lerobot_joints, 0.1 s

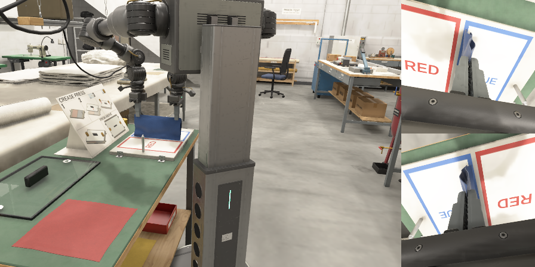R joints 82 -9 -119 102 -65 -13 146, 350 21 138, 0 0 -100, -82 58 0, 3. L joints 83 24 -117 100 -62 -11 40, 469 189 138, 0 0 -100, 82 -58 0, 3. Torso joints 926. Base. Camera -1067 554 553, 86 -41 -31, -42 -91 3
{"right_j1.pos": 82.1, "right_j2.pos": -9.4, "right_j3.pos": -118.8, "right_j4.pos": 102.2, "right_j5.pos": -64.6, "right_j6.pos": -13.4, "right_j7.pos": 146.0, "right_grip.pos": 2, "left_j1.pos": 83.4, "left_j2.pos": 23.9, "left_j3.pos": -116.9, "left_j4.pos": 100.4, "left_j5.pos": -61.8, "left_j6.pos": -10.9, "left_j7.pos": 39.9, "left_grip.pos": 3, "t1.pos": 926.1, "forward.pos": 0.0, "left.pos": 0.0, "turn_left.pos": 0.0}

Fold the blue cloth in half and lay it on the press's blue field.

{"right_j1.pos": 80.1, "right_j2.pos": -6.7, "right_j3.pos": -121.0, "right_j4.pos": 97.7, "right_j5.pos": -61.7, "right_j6.pos": -13.6, "right_j7.pos": 139.1, "right_grip.pos": 5, "left_j1.pos": 81.1, "left_j2.pos": 19.9, "left_j3.pos": -117.7, "left_j4.pos": 91.6, "left_j5.pos": -59.2, "left_j6.pos": -9.3, "left_j7.pos": 36.0, "left_grip.pos": 5, "t1.pos": 926.1, "forward.pos": 0.1, "left.pos": 0.0, "turn_left.pos": 0.0}
